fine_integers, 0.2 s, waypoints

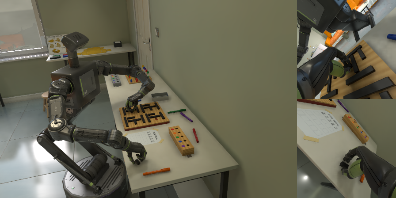R 574 -338 20, 2 2 -100, 62 79 3, 27, tips 15 25 124, 23 68 125, 7 68 125, -10 40 66, -21 39 59. L 324 149 39, -12 -24 -96, 81 53 -23, 10, tips 14 -35 124, 23 -59 125, 6 -60 125, -10 -43 56, -22 -42 51. Base. Camera 1034 -1236 832, -35 84 -42, 93 35 -7
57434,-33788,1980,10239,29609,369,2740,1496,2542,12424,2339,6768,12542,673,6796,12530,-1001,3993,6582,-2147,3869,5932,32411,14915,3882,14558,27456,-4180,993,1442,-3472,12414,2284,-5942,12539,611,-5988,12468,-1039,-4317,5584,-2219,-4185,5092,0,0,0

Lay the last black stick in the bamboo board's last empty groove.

57413,-33841,1253,10139,29652,360,2712,1509,2530,12427,2256,6695,12535,670,6722,12522,-1005,3983,6576,-2102,3907,5855,32380,14966,3702,14552,27459,-4175,0,1567,-5022,11895,2149,-5003,12226,575,-5234,12117,-1071,-4256,5631,-2177,-4191,5107,5,-14,1
